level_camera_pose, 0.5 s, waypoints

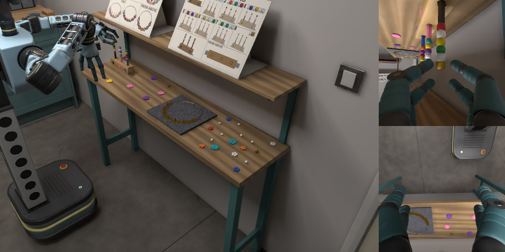R -421 635 1288, -1 100 0, -66 0 75, 112, tips 19 -66 131, 19 66 131, -19 66 131, -19 -66 131. L -462 734 1936, 82 48 -32, 37 0 93, 26, tips 19 21 131, 19 -21 131, -19 -20 131, -19 20 131. Base. Camera 1706, 0 58 81, 100 -1 0
R395659572499600500434500575112t500500500i500500500m500500500r500500500 L384684734582548468537500593026t500500500i500500500m500500500r500500500 B500500500

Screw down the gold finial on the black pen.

L383684734584548526470500595026i500500499m500500499
